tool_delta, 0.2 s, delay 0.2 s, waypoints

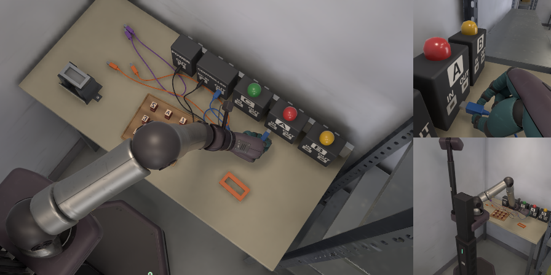R 176 1401 419, 46 79 41, 81 -17 -56, 4, tips 14 33 124, 16 60 125, 7 44 68, -10 41 60, -21 40 55. Camera 1461, 0 96 29, 100 0 0

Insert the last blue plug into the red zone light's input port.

R500497507501501498496t502505499i501496499m500500500r500500500l500499501
